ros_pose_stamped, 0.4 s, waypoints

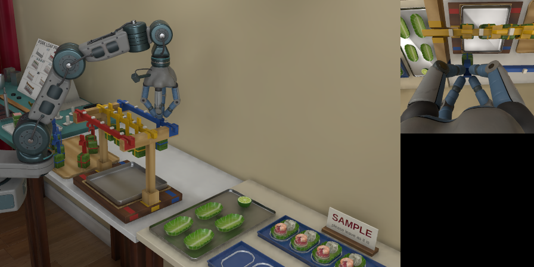R 619 -108 307, 0 0 -100, 38 92 0, 17, tips 0 -18 157, 18 0 157, 0 18 157, -18 0 157. Base. Camera 235 -1571 879, 31 87 -39, 95 -32 3
pose: {position: {x: 0.6191, y: -0.1082, z: 0.3066}, orientation: {x: -0.196, y: -0.981, z: -0.001, w: 0.000}}
gripper: {position: 0.0167}
thumb: {thumb_x: 0.0000, thumb_y: -0.0179, thumb_z: 0.1565}
index: {index_x: 0.0183, index_y: 0.0000, index_z: 0.1569}
middle: {middle_x: 0.0000, middle_y: 0.0178, middle_z: 0.1572}
ring: {ring_x: -0.0183, ring_y: 0.0000, ring_z: 0.1566}
base: {forward: 0.0000, left: 0.0000, turn_left: 0.000}

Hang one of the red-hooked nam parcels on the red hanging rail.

pose: {position: {x: 0.6190, y: -0.1074, z: 0.3298}, orientation: {x: -0.192, y: -0.981, z: -0.001, w: 0.000}}
gripper: {position: 0.0216}
thumb: {thumb_x: 0.0000, thumb_y: -0.0207, thumb_z: 0.1575}
index: {index_x: 0.0203, index_y: 0.0000, index_z: 0.1569}
middle: {middle_x: 0.0000, middle_y: 0.0208, middle_z: 0.1572}
ring: {ring_x: -0.0211, ring_y: 0.0000, ring_z: 0.1576}
